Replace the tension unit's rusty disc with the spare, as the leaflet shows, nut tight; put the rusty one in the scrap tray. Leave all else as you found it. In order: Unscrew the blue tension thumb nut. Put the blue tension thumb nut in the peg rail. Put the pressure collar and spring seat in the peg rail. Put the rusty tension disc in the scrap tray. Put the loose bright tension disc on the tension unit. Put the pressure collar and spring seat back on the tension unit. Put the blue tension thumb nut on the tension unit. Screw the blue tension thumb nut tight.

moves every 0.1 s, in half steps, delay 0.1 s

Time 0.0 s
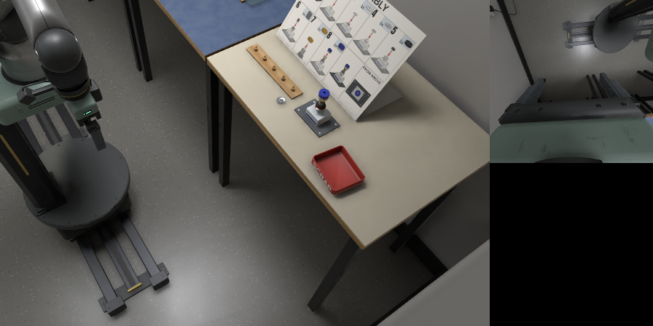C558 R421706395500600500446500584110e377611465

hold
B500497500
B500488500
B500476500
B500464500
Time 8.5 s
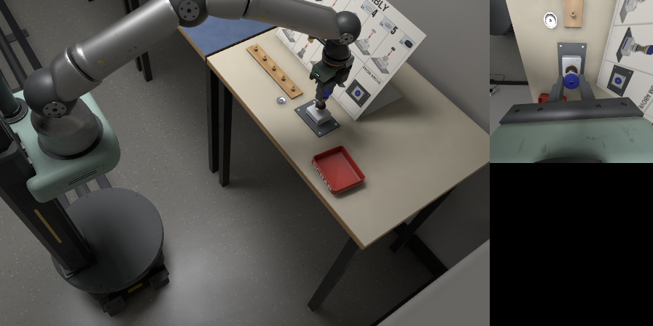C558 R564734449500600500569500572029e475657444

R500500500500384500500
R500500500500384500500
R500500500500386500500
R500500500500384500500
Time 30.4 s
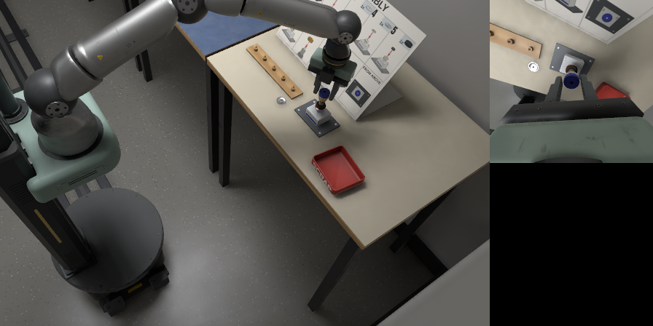C558 R564733449500600500585500448036e474660450

hold
hold
hold
R500500500499476498464
R500500500500448500500
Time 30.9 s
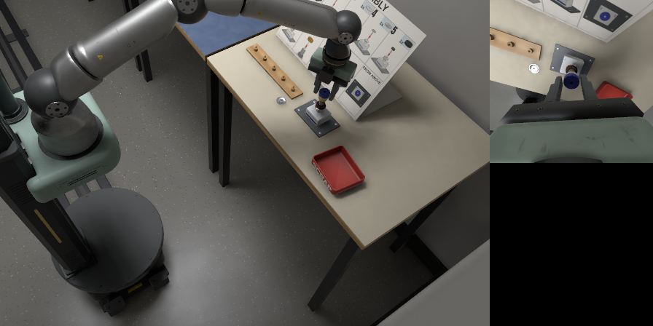C558 R564733449500600500585500447036e474660450

R500500500500420500500
R500500500500396500500
R500500500500386500500
R500500500500384500500
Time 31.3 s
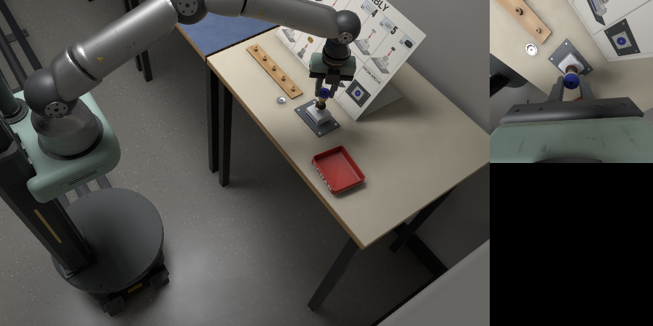C558 R564733449500600500600500503028e475658447

R500500500500386500500
R500500500500386500500
R500500500500384500500
R500500500500384500500
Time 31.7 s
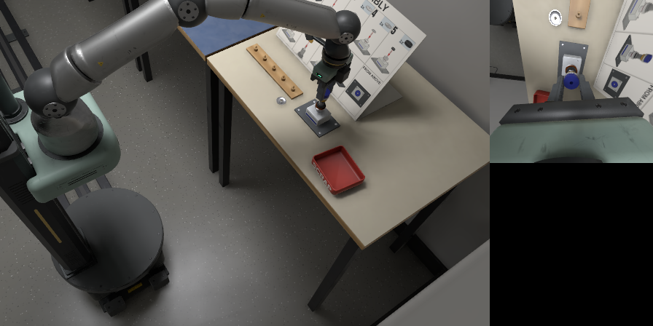C558 R564733449500600500560500580028e475656442

R500500500498384501500
R500500500500384500500e503498488
R500498500500384500500
R500498500500386500500
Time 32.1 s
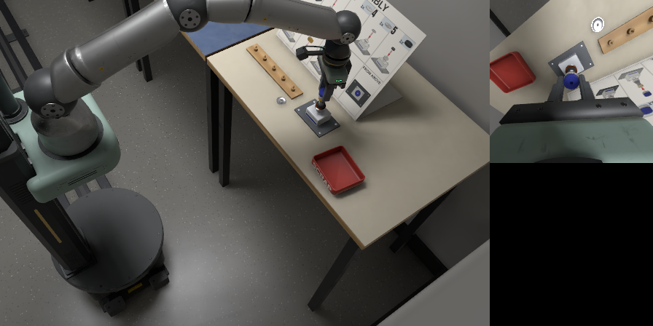C558 R564733449500600500475500597028e476655438

R500498500500386500500
R500496500500384500500
R500496500500384500500
R500496500500384500500
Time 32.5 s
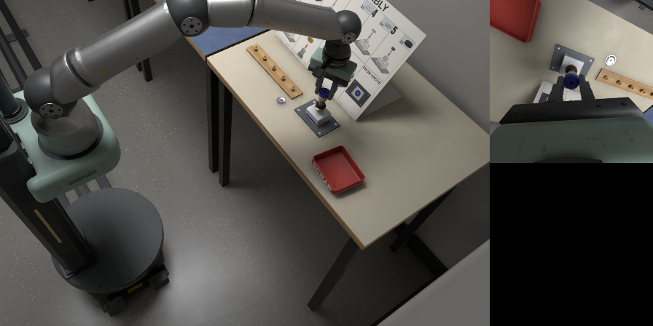C558 R564733449500600500409500541028e477655434

R500496500500384500500
R500496500500384500500
R500496500500384500500
R500496500500384500500
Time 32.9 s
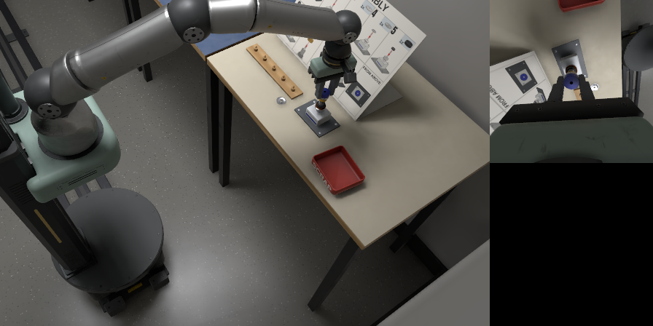C558 R564733449500600500411500455028e477655429

R498496501500386500500
R500502500500394500500
R500502500500434500500
R500500500500478500500
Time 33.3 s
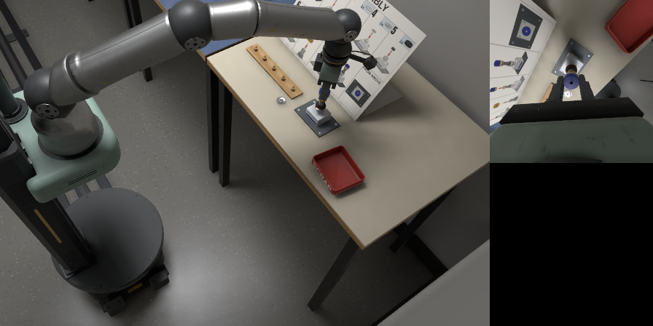C558 R564732449500600500477500403028e478656425

R498500501
hold
R500498500
R500486500
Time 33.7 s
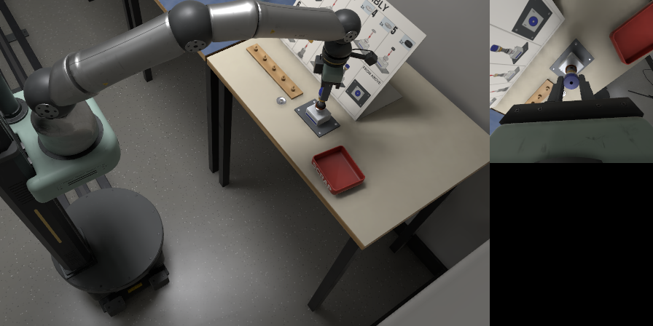C558 R564732449500600500487500401028e478656424

R498476505
R482480528
R464490553
R452500571
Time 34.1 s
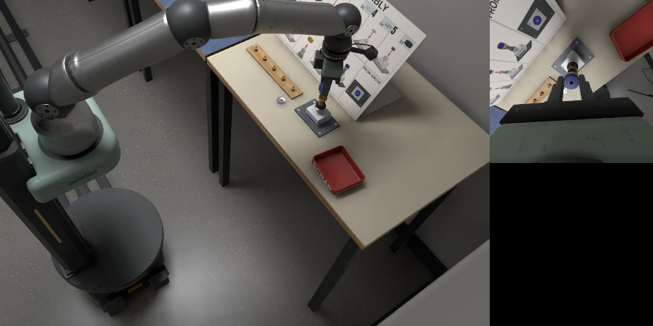C558 R562728451500600500487500401028e477653425

R446508582
R444516586
R445520583
R446526582
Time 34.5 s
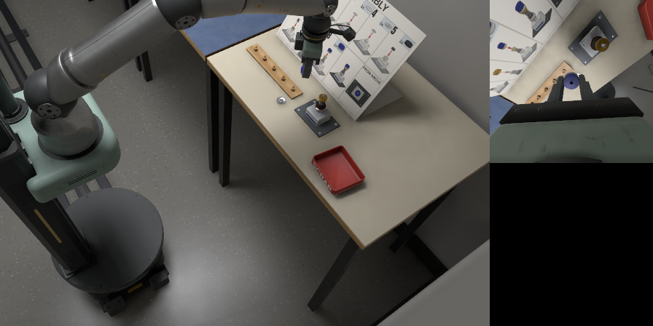C558 R550730469500600500487500401028e471647432

R446532582
R447542578
R452548571
R466552552
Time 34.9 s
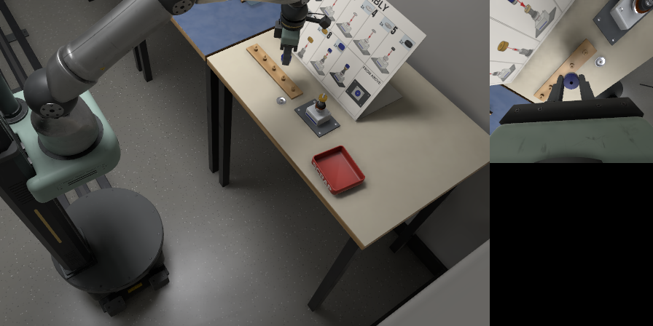C558 R538737487500600500487500401028e468645440

R480552530
R492542512
R499532503
R500524500
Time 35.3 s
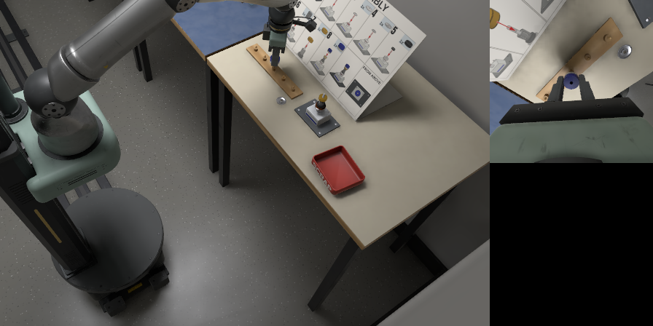C558 R533748495500600500487500401028e469649445

R500518500
R500512500
R500508500
hold
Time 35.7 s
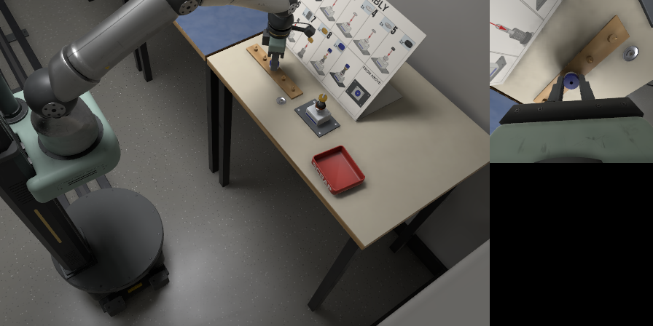C558 R533753495500600500487500401028e471651446

hold
R500500500
hold
R500500500500500500511
hold
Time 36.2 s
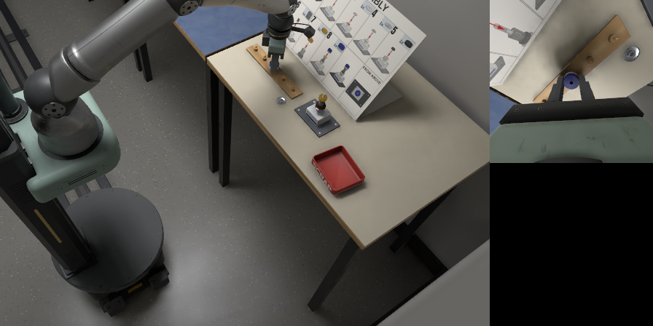C558 R533753495500600500487500401031e471651446

hold
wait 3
R500486500
R501470497500502500507
R512460482500514500500
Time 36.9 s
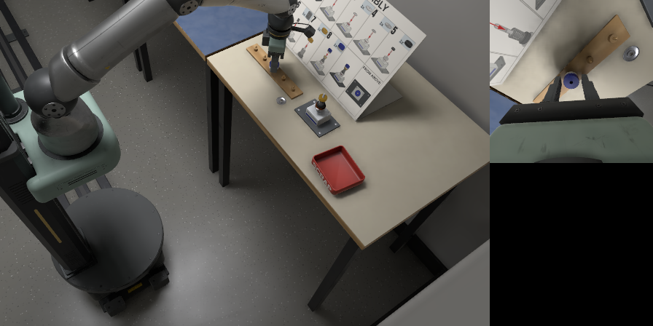C558 R533752495500600500487500401039e470651446

R526458460500526500500
R540460441500536500500
R547468427500544500500
R553476420500546500500
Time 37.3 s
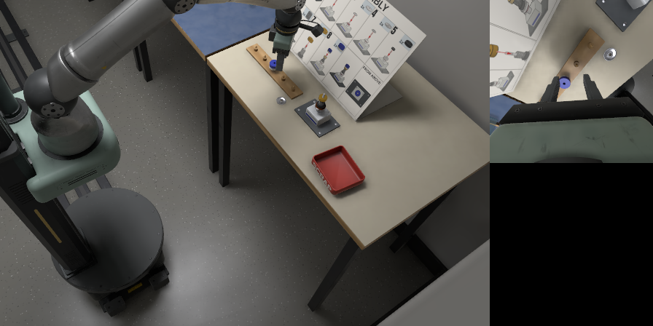C558 R538743487500600500469500405046e469647442

R554482420500544500500
R554486420500544500500
R553490420500544500500
R554494418500542500500
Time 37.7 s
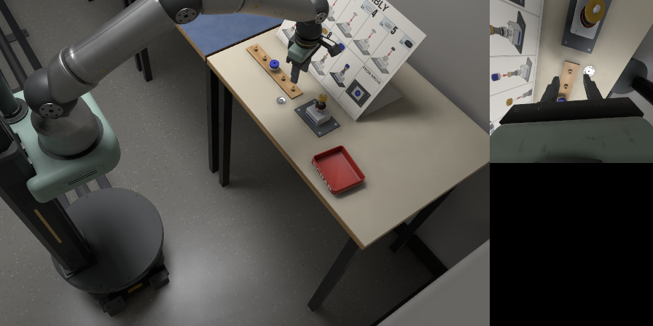C558 R550738469500600500438500422046e472649435

R553498420500536500500
R543506433500528500500
R532514453500518500488
R517522475500508500500
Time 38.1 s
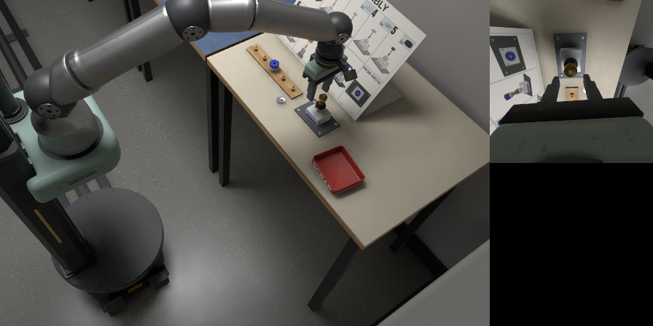C558 R561738452500600500418500442046e477655430

R505526491
R500520500
R501512502
hold
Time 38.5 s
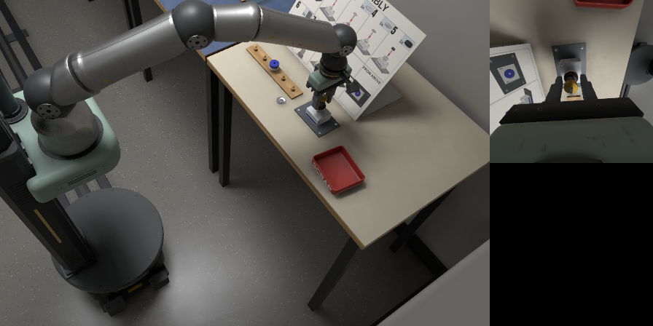C558 R564743449500600500416500445034e479658428

hold
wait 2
R498500501
hold
hold
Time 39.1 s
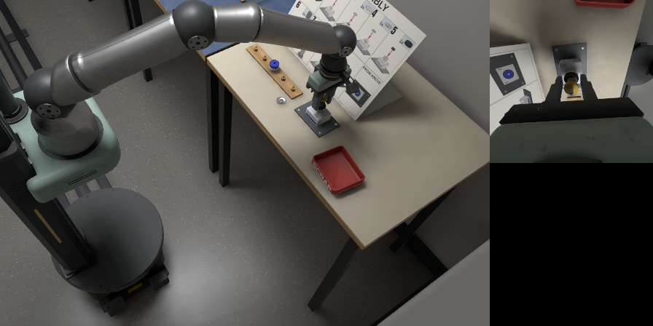C558 R564743449500600500416500445034e479659429

hold
R500500500500500500466
hold
hold
hold
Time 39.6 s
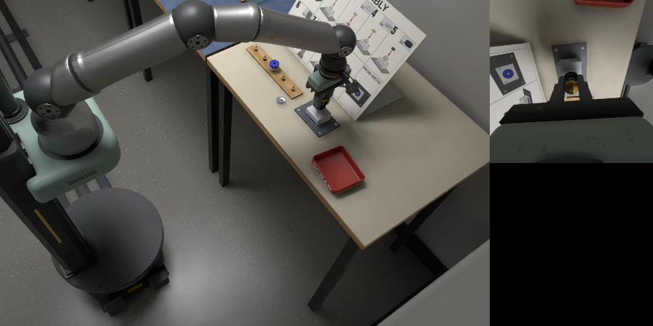C558 R563743449500600500416500445023e479659429

R500496500
R500488500
R500478500
R500472500
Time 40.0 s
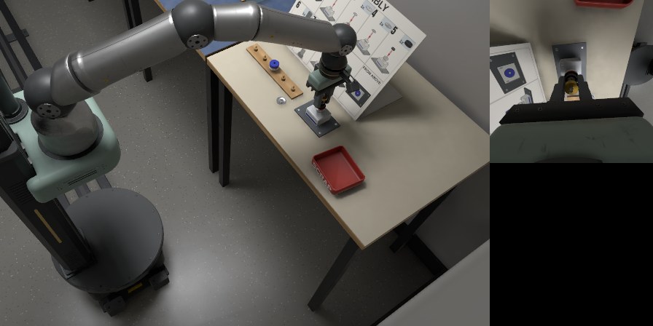C558 R563742449500600500416500445023e479658429

R500472500
R500480500
R500490500
hold
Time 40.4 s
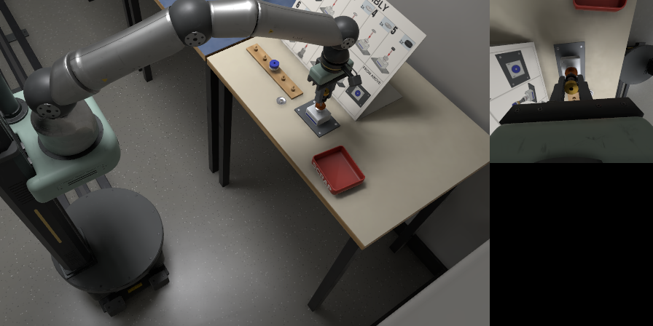C558 R563737449500600500416500445023e478656428

hold
hold
R500492500
R500480500
R500468500
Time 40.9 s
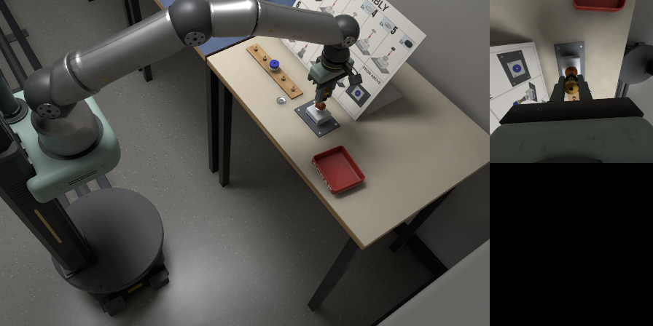C558 R563735449500600500416500445023e478656428

R498464505
R482474528
R464488553
R452504571
